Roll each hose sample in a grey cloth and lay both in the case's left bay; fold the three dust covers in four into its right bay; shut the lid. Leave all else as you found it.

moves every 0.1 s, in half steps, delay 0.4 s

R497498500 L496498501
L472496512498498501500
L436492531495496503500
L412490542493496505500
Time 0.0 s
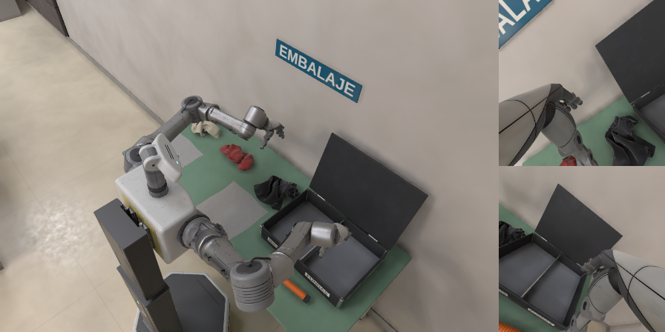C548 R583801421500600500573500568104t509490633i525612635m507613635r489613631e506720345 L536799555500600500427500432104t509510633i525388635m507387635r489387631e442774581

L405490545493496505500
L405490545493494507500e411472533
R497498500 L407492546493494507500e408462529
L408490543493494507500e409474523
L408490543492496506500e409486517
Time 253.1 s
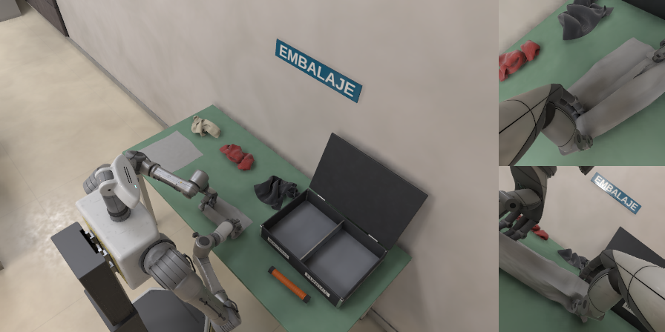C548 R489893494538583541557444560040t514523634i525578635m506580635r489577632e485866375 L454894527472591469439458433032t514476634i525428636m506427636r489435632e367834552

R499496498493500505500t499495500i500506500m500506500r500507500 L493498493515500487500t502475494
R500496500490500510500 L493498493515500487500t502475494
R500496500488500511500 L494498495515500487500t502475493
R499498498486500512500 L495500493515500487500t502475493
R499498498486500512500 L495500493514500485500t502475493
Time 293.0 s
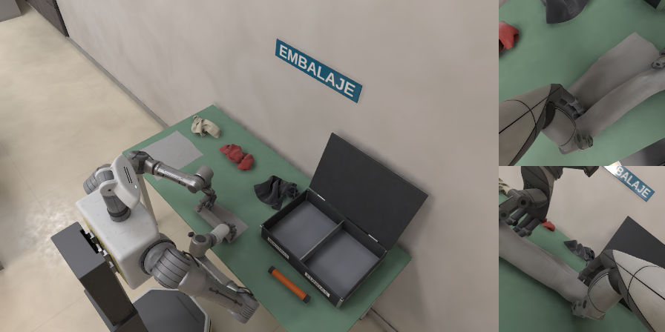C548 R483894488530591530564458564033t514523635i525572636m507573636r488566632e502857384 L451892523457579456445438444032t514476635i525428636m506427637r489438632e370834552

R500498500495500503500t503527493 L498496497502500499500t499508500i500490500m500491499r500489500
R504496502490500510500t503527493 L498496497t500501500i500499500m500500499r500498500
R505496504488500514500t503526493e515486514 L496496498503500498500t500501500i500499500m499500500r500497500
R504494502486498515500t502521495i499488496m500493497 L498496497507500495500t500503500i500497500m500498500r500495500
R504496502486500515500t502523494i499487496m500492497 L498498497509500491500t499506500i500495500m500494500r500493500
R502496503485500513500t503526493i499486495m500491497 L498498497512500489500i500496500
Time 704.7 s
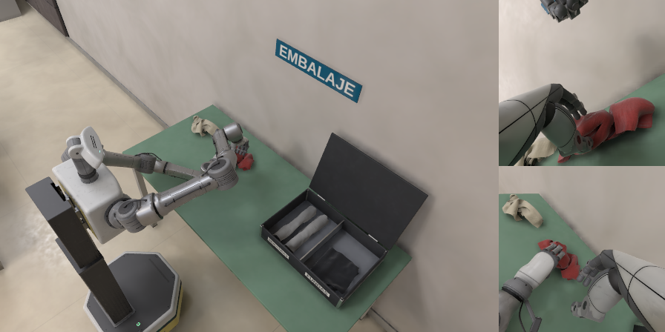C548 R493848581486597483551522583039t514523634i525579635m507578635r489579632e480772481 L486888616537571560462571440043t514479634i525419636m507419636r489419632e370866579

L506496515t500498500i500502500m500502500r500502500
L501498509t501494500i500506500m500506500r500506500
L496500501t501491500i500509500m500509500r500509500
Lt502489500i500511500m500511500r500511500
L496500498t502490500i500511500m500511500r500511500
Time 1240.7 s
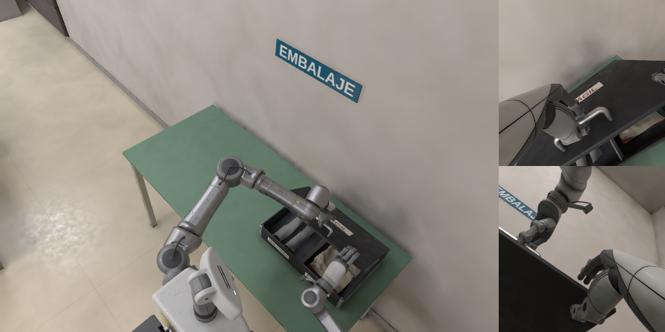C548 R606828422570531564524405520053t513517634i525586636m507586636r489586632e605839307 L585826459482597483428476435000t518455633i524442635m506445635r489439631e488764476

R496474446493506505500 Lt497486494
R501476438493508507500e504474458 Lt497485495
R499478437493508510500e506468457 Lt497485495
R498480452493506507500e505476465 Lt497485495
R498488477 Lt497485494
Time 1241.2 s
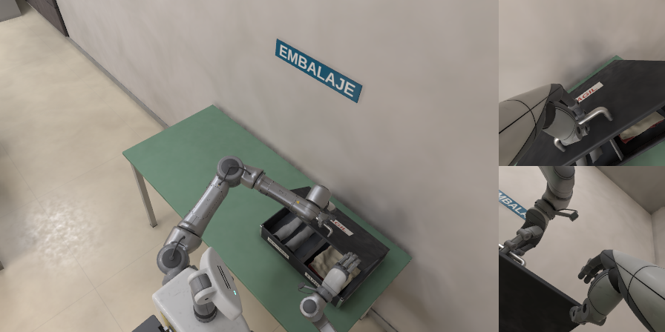C548 R604822410571534562526406522058t513514634i525588636m507588636r489588632e606835298 L585826459482597483428476435000t518455633i524442635m506445635r489439631e488764476

Lt497486494
Lt496486494
Lt496486494m500504499
Lt496485494i499513495
R496498501 Lt496485494
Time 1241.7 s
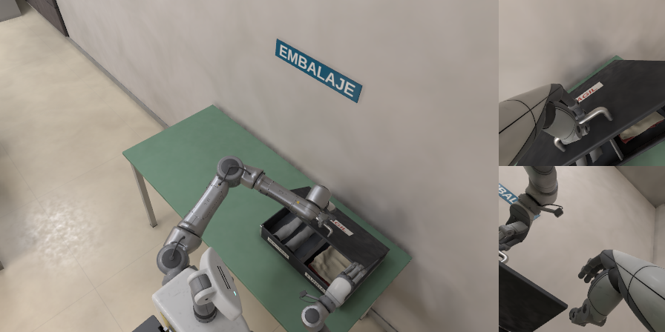C548 R605819400571541557532409526059t512513634i525588636m507588636r489589632e607830291 L585826459482597483428476435000t518455633i524442635m506445635r489439631e488764477

R494498502 Lt496485494
R494498502 Lt496485494
Lt496485494r500503499
Lt496485494
Lt495485494
Lt495485494
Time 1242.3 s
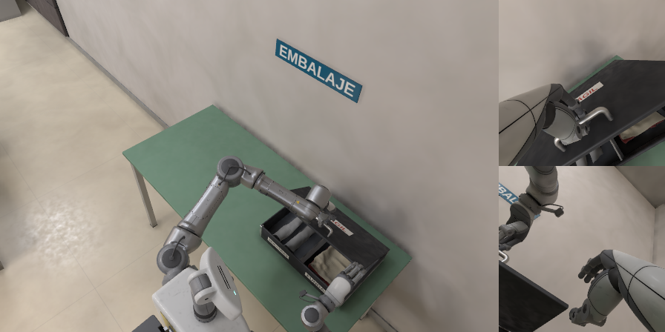C548 R605819400571541557532409525059t512513634i525588636m507588636r489589632e607830291 L585826459482597483428476435000t518455633i526442636m507445635r489439631e488764476

L490500497502502499500t495485494
L484506494503502498500t495485494
R496496501 L479514491505502494500t495485494
L475520486507500493500t495485494e487506509
L472528485507500493500t495485494e487508509
L471534484507500490500t495486494
L470540482509500489500t495486494r500504498
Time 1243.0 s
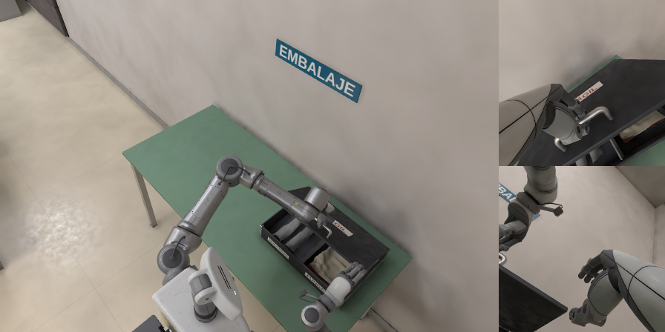C548 R605819400571541557532409525059t512513634i525588636m507588636r489589632e607830291 L583829458484598486427479435000t518455633i526442636m507445635r489439631e486765478

L470544482509500489500t494486494
L472546481509500489500t494486494
L473548482509500489500t494486494i496514494r500503499
L474548484510500490500t494486494
L476546487510500490500t494486494e502536506
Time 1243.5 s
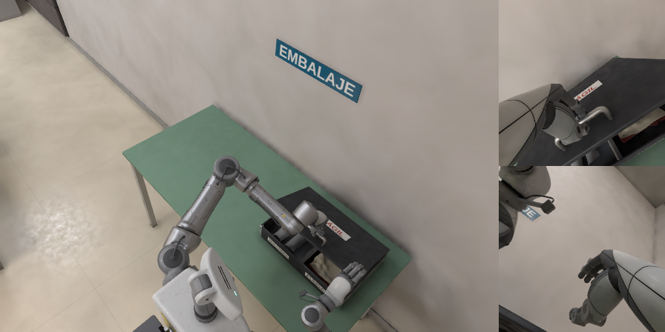C548 R605819400571541557532409525059t512513634i525588636m507588636r489589632e607830292 L578840453493600494426491434000t518455633i526442636m507445635r489440631e483770481

L478544489507500490500t494486494e502534503
L480540489507500490500t494486494
L483538493507500493500t494486494
L484532494505500494500t494486494
L487526495505500494500t493486494
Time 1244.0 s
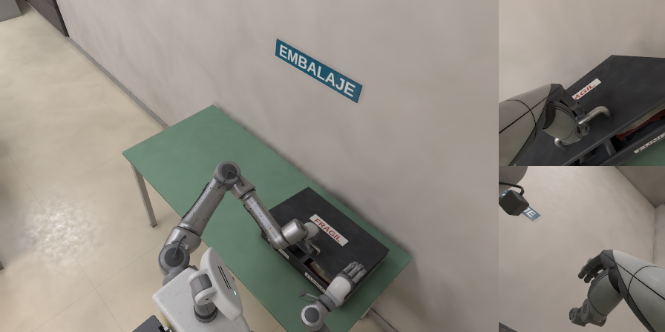C548 R605819400571541557532409525059t512513634i525588636m507588636r489589632e607830292 L574853449503600503426504433000t518455633i525442635m507445635r489440631e483779483

L488520496504500495500t493486494
L489516498502500496500t493486494
L490512500503500498500t493486494
L490506500t493486494r500503499
Lt493487494
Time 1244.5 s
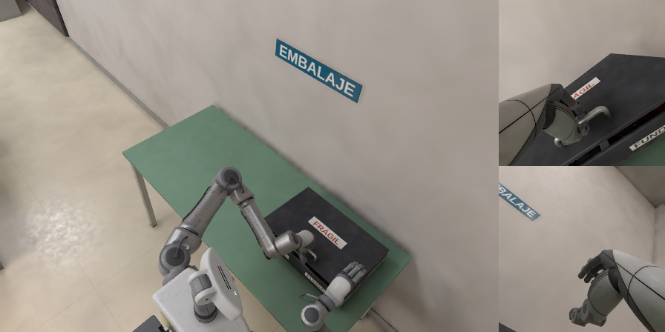C548 R605819400571541557532409525059t512513634i525588636m507588636r489589632e607830292 L572862448509599508426512434000t518455633i525442635m507446635r489440631e483788484

Lt493487495
Lt493487495
Lt493487495
L490500503502500499500t493486494
L487504502t493486494
L487506502500498497500t493487494
L490504503500498497500t493487495r500503499
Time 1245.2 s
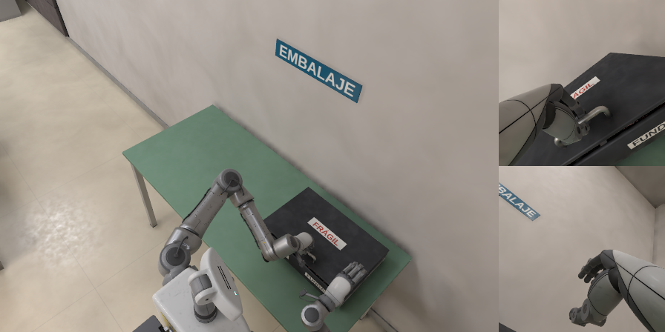C548 R605819400571541557532409525059t512513634i525588636m507588636r489589632e607830292 L572864448510599509426514434000t518455633i525443635m507446635r489440631e484790483

L490504503502500499500t493487495
L488504501502500499500t493487495
L490504500502500499500t493487495r500503499
L491504501502500499500t493488495i497514494
L491504501t493488495
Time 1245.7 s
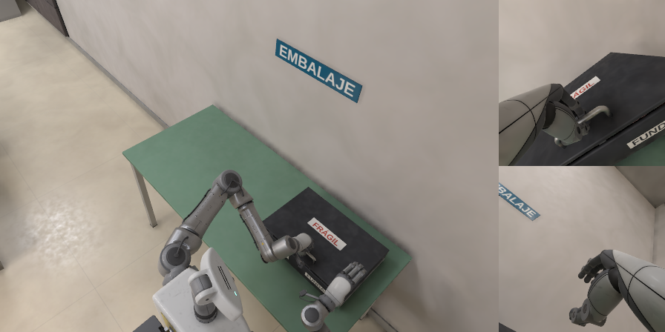C548 R605819400571541557532409525059t512513634i525588636m507588636r489589632e607830292 L571866448512599510427516434000t518454632i525443635m507446635r489441631e483792484

L491502501503500498500t493487495m499505497
L491502501t493488495r500503498e502500499
L491504501t493487495r500504498
L490504503500500497500t493487495
L488504501t493487495r500502499
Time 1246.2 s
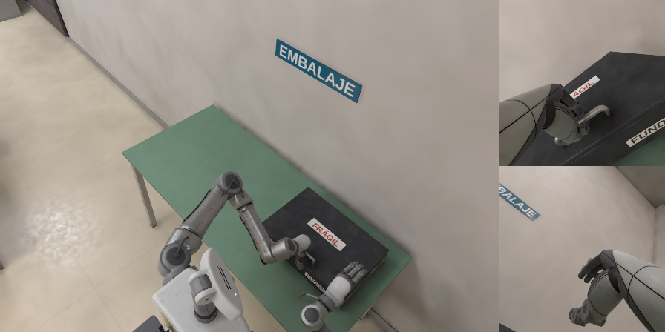C548 R605819400571541557532409525059t512513634i525588636m507588636r489589632e607830292 L571868447513598512427517434000t518454632i524443635m506446635r489441631e484794483

L490504500t493488495
L492506499502498499500t493489495
Lt501485494i498513495r501500500
Lt501485494
Lt501486494
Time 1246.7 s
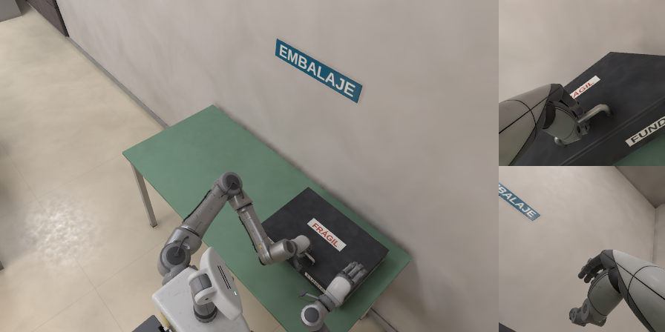C548 R605819401571541557532409525059t512513634i525588636m507588636r489589632e607830292 L571869448514598512427519435000t518453632i524443635m506447634r488442630e484795484

Lt501486494r499500500
L497498500t501487494
Lt501487494
Lt501486494i498513495
Lt501486494
L497498500t501486494
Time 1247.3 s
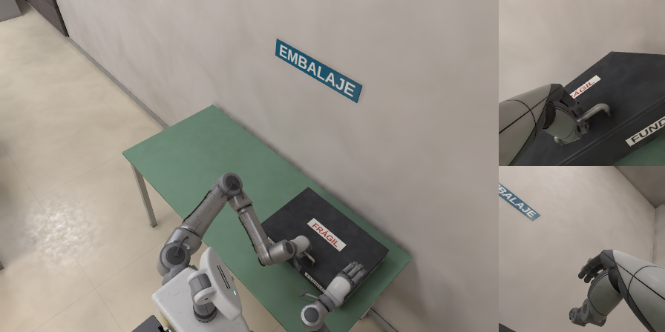C548 R604819401571541557532409525059t512513634i525588636m507588636r489589632e607830292 L570870448515598513427520434000t518452632i525442636m506448634r489441630e484796483

Lt500486494
Lt500486494i497512495
Lt500486494
Lt500486494
Lt501493497i498506498m500502499
Lt500500499i500499500m500501500
Lt500501500i500499500m500499500r500499500
Lt500501500i500499500
Lt500501500i500499500m500498500r500498500
Lt500501500i500499500m500498500r500498500
Lt499504500i500496499m500495500r500495500
Lt498511502i500491500m500489501r500491501
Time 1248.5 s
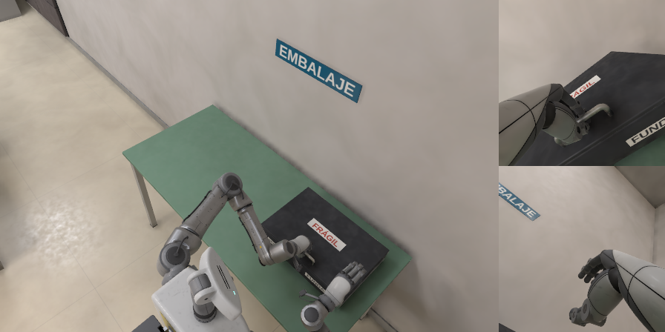C548 R604819400571541557532409525059t512513634i525588636m507588636r489589632e607830292 L570870448514598513427519434000t518454632i526441636m506447634r488441630e484796483

Lt497515502i499489500m500485501r500488501
Lt497517502i499488500m501484501r500488501
Lt498511501
Lr500497500
Lt499504500
Lt499504500m500499500
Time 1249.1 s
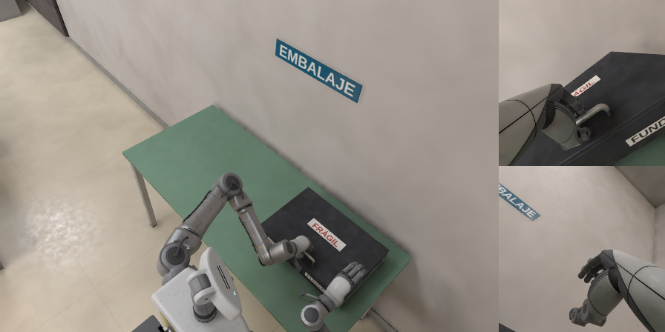C548 R604819400571541557532409525059t512513634i525588636m507588636r489589632e607830292 L570870448514598513427519434021t516468634i525430636m506431635r488428631e484796483

Lt499504500
hold
Lt499504501
hold
Lt499504501
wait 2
R499496498t500498500i500503500m500503500r500503500 L493494497t499506500i500498500m500498500r501498500
R501496494t499494500i500506500m500506500r500506500 L489488495t499507500
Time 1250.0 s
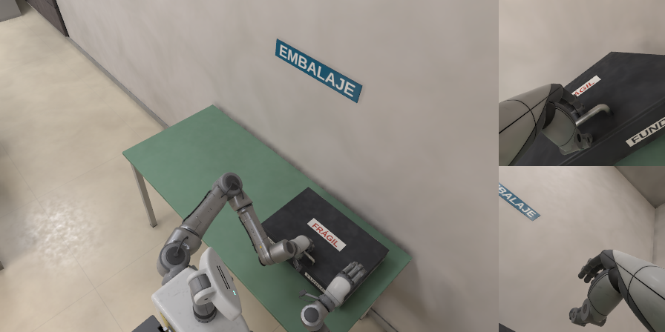C548 R604819400571541557532409525059t512513634i525588636m507588636r489589632e607830292 L571869448514598513427519434032t515474634i525425635m507425635r488425631e484796483

R501494494t499491500i500509500m500510500r500509500 L489480495t500503500
R501494494t498489500i500511500m500511500r500511500 L492476496i500497500m500497500r500498500
R501494494t498489500i500511500m500511500r500511499 L492468496t500501500i500494500m500494500r500494500
R501494494t498489500i500511500m500511500r500511499 L492458496t500503500i500493500m500493500r500493500
R502494496t498489499m500511499r500510500 L491454494e495466503
R502494496i500506499r500508500 L488454496t500501500i500499500m500499500r500499500e492464503
R501494494i500504499 L480452509497502502500t500503500i500498500m500498500r500498500e476460507
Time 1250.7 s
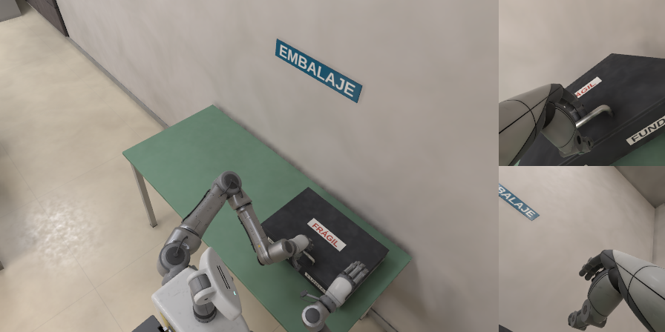C548 R605818399571541557532409525081t511503634i525600636m507599636r488600632e607828289 L569865447514598513427520434041t514479634i525422635m507422635r489422631e483793484

R501494494m500502500 L470450524495504506500t499506500i500495500m500494500r500494500
R499494496i500502500 L464448533493504507500t499509500i500491500m500491500r500491500
R499494496 L463448534493504507500t498511500i500489500m500489500r500489500
R501494494 L464448533494504509500t498511500i500489500m500489500r500489500
R502494496 L465450530494504509500t498511500i500489500m500489500r500489500
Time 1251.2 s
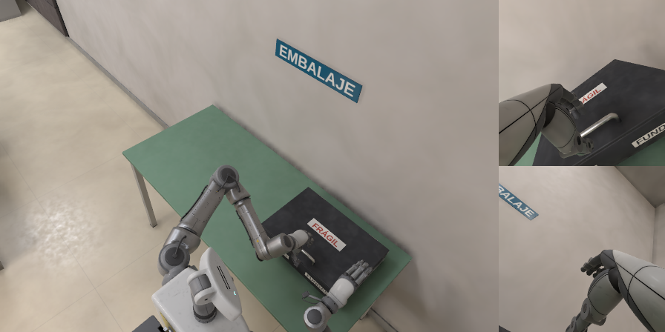C548 R607817398571541557532409525104t509490633i525611635m507612635r488613631e607827287 L565853447513598512426518435050t513482634i525416635m507416635r489415631e477782486

R502494496 L466448531493504507500t498511499i500489500m500489500r500489500e443452503
R501494494 L464448533493504507500t498511499i500489500m500489500r500489500e443448499
R501496494 L465448530494504509500t498510499i499493500m500490500r500490500e446458499
R501496494 L468452528494504509500i500495499e452466497
L479470519i500497500
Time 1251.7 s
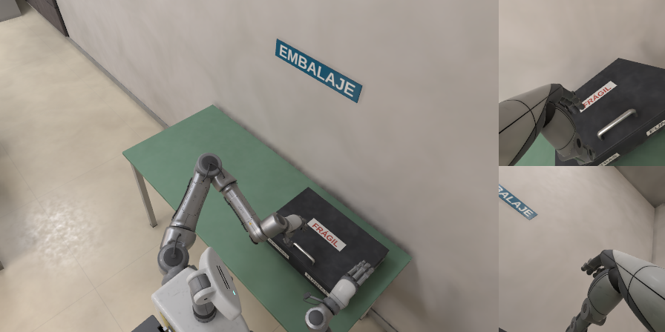C548 R608816397571541557532409525104t509490633i525613635m507613635r488613631e607825285 L556839456506600505423508437083t511498634i525399635m507399635r489399632e460769489

R499496498 L492490506
hold
L499498498
hold
hold
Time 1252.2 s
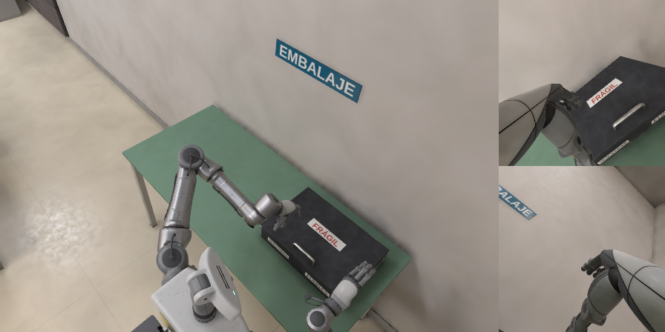C548 R608815396571541557532409525104t509490633i525613635m507613635r488613631e607824284 L548829463500600500421500439104t509510633i525388635m507388635r489387632e449762489

hold
hold
hold
hold
hold
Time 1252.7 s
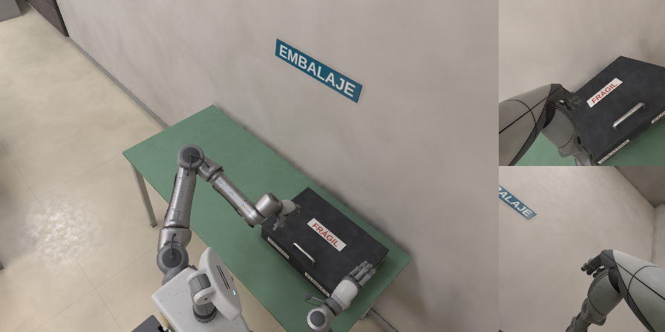C548 R609815396571541557532409525104t509490633i525613635m507613635r488613631e607824284 L548829462500600500421500439104t509510633i525388635m507388635r489387632e449761489

hold
hold
hold
hold
hold
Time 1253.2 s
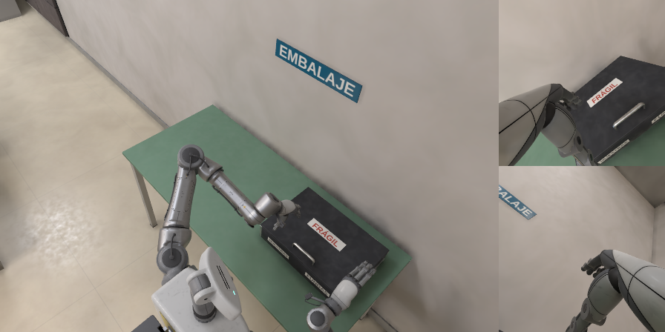C548 R609815396571541557532409525104t509490633i525613635m507613635r488613631e607824284 L548829463500600500421500439104t509510633i525388635m507388635r489387632e449761489

hold
